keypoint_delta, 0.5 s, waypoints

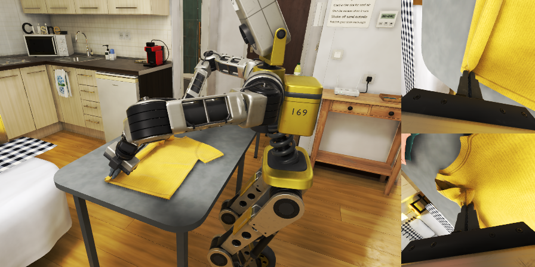R -147 484 1053, -49 84 23, 59 52 -62, 4. L -308 509 754, -49 85 22, 79 53 -30, 3. Base. Camera 545, 1 41 91, 100 -2 0

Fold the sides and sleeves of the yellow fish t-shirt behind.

R516522493500498500492494504 L508509496488492506496496502 B500500500
